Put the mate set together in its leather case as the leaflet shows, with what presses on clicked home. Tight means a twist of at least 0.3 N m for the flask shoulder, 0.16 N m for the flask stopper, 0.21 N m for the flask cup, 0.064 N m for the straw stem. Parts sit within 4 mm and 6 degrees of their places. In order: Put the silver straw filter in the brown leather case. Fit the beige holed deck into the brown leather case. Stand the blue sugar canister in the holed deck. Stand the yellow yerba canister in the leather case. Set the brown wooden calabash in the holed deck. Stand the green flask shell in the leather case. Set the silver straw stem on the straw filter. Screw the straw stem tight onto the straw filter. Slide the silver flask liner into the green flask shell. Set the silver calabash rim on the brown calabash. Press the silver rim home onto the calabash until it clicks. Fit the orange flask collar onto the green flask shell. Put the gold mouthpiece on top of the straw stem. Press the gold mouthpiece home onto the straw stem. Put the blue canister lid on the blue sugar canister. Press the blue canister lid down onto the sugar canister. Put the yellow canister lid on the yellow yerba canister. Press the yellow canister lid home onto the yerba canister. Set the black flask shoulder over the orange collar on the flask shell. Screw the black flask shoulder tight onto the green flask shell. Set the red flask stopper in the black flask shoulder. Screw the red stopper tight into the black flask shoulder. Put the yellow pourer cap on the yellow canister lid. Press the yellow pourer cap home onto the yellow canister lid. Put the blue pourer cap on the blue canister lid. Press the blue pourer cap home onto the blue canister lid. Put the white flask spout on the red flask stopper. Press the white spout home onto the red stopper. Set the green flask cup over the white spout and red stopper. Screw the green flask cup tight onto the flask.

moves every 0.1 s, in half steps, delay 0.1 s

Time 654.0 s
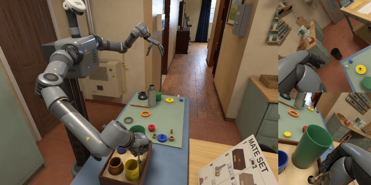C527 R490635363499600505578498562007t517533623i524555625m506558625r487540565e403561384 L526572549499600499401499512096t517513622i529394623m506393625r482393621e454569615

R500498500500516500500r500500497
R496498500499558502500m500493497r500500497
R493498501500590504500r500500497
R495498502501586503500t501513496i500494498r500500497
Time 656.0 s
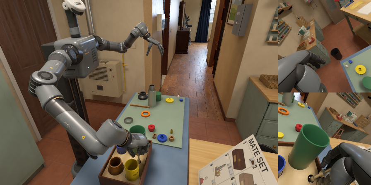C527 R490634363500600506580496560025t516526624i525567625m506568624r487540565e402561384 L526572549499600499401499512096t517513622i529394623m506393625r482393621e454569615

R498500504i500495500
R497500501i500495500m500496500
Rt501499500i500495500m500496500
Ri500495500m500496500
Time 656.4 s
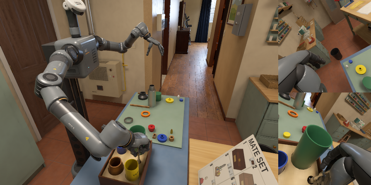C527 R490634363500600505578497562015t516531624i525562625m506563624r487540566e403561384 L525572549499600499401499512096t517513622i529394623m506393625r482393621e454569615

Rt500498500i500495500m500495500
Ri500495500m500495500
Ri499495500m500495500
Ri500499500m500495500
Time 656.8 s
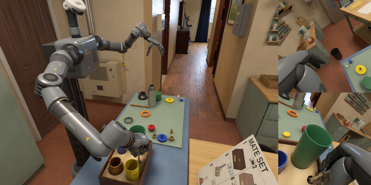C527 R491635363500600505578497562012t517529624i524557625m506557624r487540566e403561384 L526572549499600499401499512096t517513622i529394623m506393625r482393621e454569615

R498500499m500495500
Rt500505499i500497499m500500499
Rt501512497i499493498m500497498r500500499
R500500500500504500500t502518495i499490497m500495497r500500497
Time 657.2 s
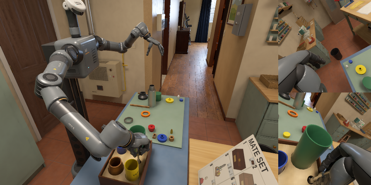C527 R491635363500600505578497562010t517529624i524555625m506555624r487540566e403561384 L526572549499600499401499512096t517513622i529394623m506393625r482393621e454569615

R500500500501538503500t502514496i499492497
R501500498501582507500r500500497
R500500500499592506500t502515496i499491497m500494497r500500497
R500500500499580502500t502517495i499490496m500493496r500500497
